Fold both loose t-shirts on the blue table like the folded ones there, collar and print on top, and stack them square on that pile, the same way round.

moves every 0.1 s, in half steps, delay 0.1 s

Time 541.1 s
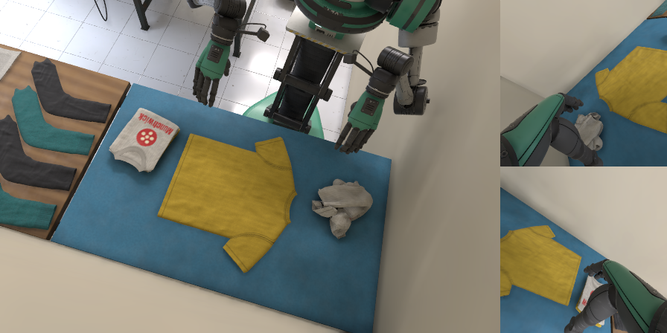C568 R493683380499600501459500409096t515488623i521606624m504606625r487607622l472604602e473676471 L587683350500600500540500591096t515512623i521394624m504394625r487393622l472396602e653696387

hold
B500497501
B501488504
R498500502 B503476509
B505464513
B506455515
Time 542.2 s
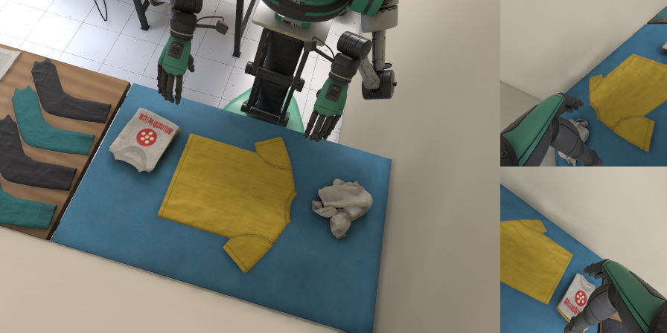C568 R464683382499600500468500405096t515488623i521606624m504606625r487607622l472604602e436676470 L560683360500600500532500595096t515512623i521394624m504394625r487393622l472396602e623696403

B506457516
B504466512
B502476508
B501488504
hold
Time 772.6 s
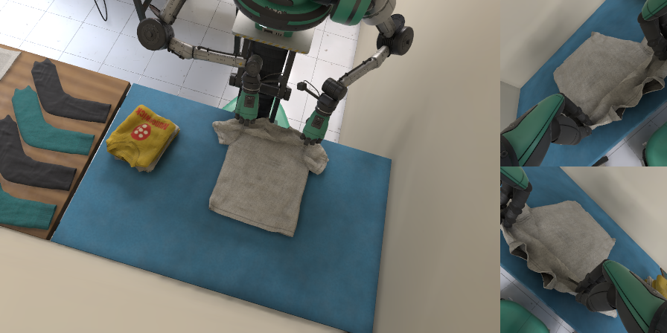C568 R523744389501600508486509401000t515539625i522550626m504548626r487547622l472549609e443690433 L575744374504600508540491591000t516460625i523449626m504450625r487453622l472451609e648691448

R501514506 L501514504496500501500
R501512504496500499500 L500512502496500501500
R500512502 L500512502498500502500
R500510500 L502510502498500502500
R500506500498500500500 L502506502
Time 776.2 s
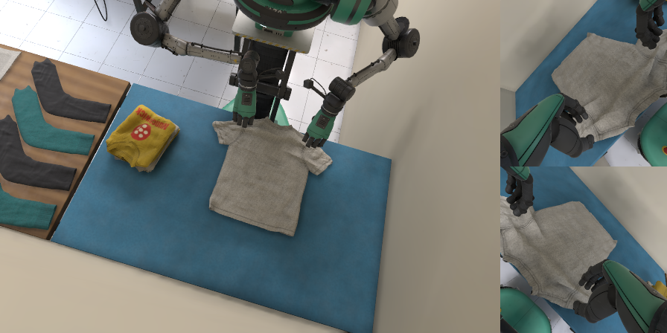C568 R520736388501599517494517402030t515524624i521569625m504570625r487570622l473572609e439684431 L577735371508598516546482587031t515476624i521431625m504430625r487431622l472428609e650688440

R478472469494492499500 L503474464496508501500
R478472467496492499500 L503474462494508501500
R476474466496492501500 L504474460494508503500
R476474466494494501500 L504474460495506503500
R476474468494494499500 L502472460495506503500
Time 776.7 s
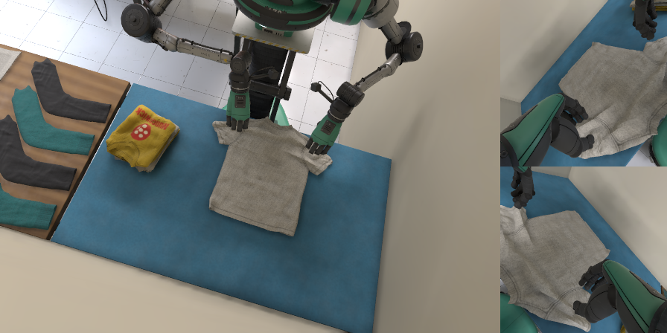C568 R514729379500599513502513401030t515524624i521569625m504570625r487570622l473572609e435678431 L578728361507599510553488584031t515476624i521431625m504430625r487431622l472428609e651687433

R478472469494492499500 L501474462495508503500
R480474471494492499500 L503474464495508503500
R482474473494494499500 L502474468495506503500
R481476475494494499500e488478500 L502474470495506503500
R481476475 L502476470496504501500
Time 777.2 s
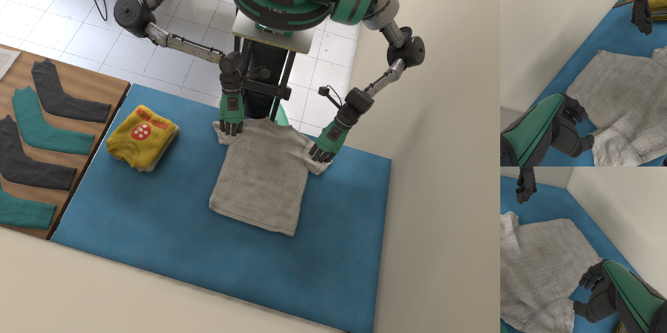C568 R508721371500600507508507401030t515524624i521569626m504570625r487570622l473572609e431674433 L579721351504600507559492580031t515476624i521431625m504430625r487431622l472428609e650686426

R483476475496496499500 L502476470496504501500
R485476478494494499500 L502476470495504503500
R483476477 L502476472495504503500
R483476477496496499500 L504476474495504503500
R485476478494496499500 L502476474495506503500
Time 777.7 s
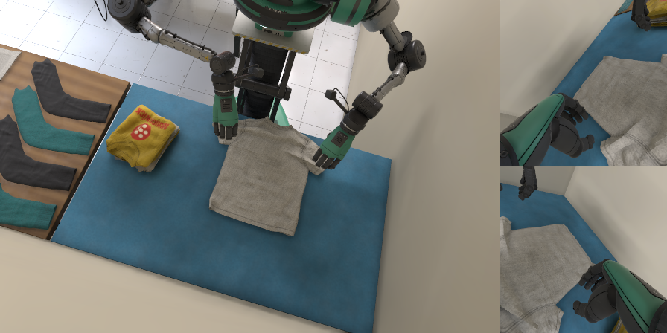C568 R503715364500600504512504401030t515524624i521569626m504570625r487570622l473572609e428669433 L579715343502600503562497578031t515476624i521431625m504430625r487431622l472428609e650685421

R485478478494494499500 L502478472
R485478480 L502478474498504502500
R490486486498498500500 L502486486
L501494496498500502500
hold
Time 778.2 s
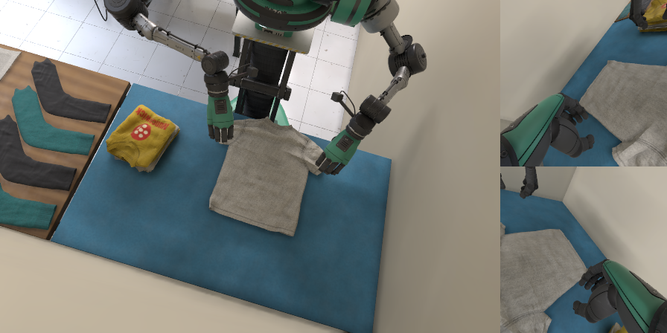C568 R500711359500600500516500401030t515524624i521569626m504570625r487570622l473572609e426666434 L579710337500600500565500576031t515476624i521431625m504430625r487431622l472428609e649684417

hold
L500502500
R500510500e504524503 L500510500e504500499
R500526500e507556505 L500526500e508510497
R500544500e509582507 L500542500e509524495
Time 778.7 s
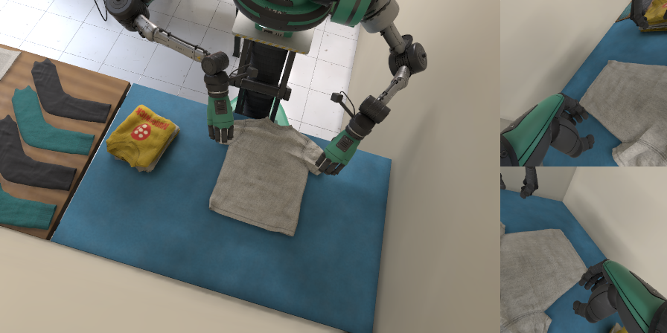C568 R500712360500600500516500401030t515524624i521569625m504570625r487570622l473572609e427668434 L580712337500600500565500576031t515476624i521431625m504430625r487431622l472428609e649684417

R500552500e511590508 L498552500502500500500e509534495
R500552500e511584506 L500552500e508536497
R500546500e508574503 L500546500e506534497
R500540500e508568501 L500540500e506532497
R500538500e508566501 L500538500e506532497
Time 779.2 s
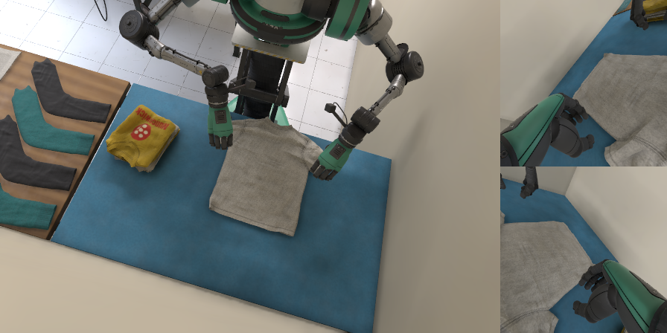C568 R500726360500600500516500401030t515524624i521569625m504570625r487570622l473572609e429690436 L579726337500600501565499576031t515476624i521431625m504430625r487431622l472428609e651692416

R500536500e510568501 L500536500e506530497
R500530500e510568499 L500530500e509528495
R498516500e511562495 L500516500498500500500e509520493
R500502500e510538497 Le507508495
hold
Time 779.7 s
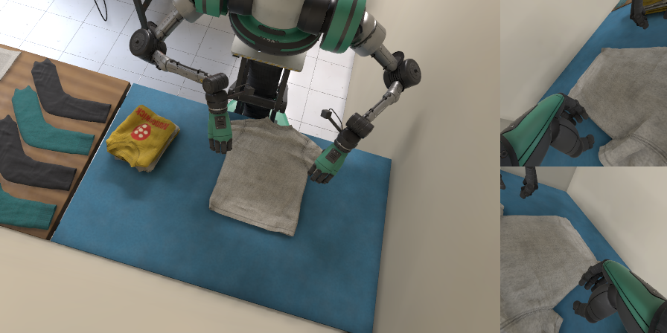C568 R500733359500600500516500401030t515524624i521569625m504570625r487570622l473572609e432709435 L579733337500600500565500576031t515476624i521431625m504430625r487431622l472428609e654700415

hold
hold
hold
R510502499500496500500t500499500i500501500m500501500l500501500 L497500494500504500500t500499500r500501499l500501500
R522500499500494500500 L496498487500508500500t500495499i500503499m500501500
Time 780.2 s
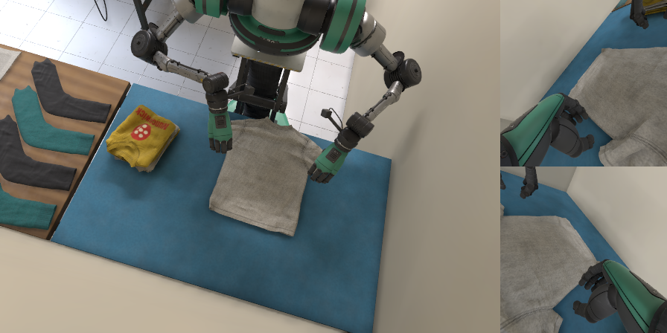C568 R501733360500600500517500401030t515524624i521569626m504570625r487570622l473572609e433709435 L579733337500600500565500576031t515476624i521431625m504430625r487431622l472429609e653700414

R529498498500492500500 L494496483500508500500t500499500i500501500
R531498496500490500500 L492498483500510500500t500497500i500502500
R537498497500488500500 L493498481500510500500t501492498i500504499m500502499
R539496497500488500500 L493498479500510500500t500501500i500500501m500501500
R541496498498486500500 L491498479500512502500t500498500i500501500
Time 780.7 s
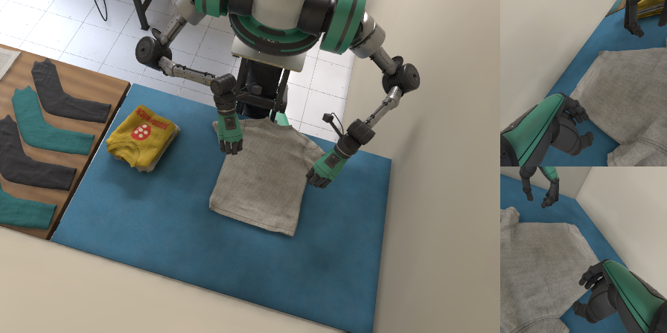C568 R509732359500600500525500403032t515524624i521570626m504571626r487570622l473572609e437711431 L578732332501600500571500570021t516469623i521435624m504432624r487432621l472429609e651700410

R543498498500486500500 L489498478500514502500t499505502i500498501m500500501
R545498498500486500500 L491498477500514500500
R547496498500486500500 L489496474500514500500i500498500
R549498497500484500500 L490496472500514500500t500501500
R551498497500482500500 L487498474500516500500
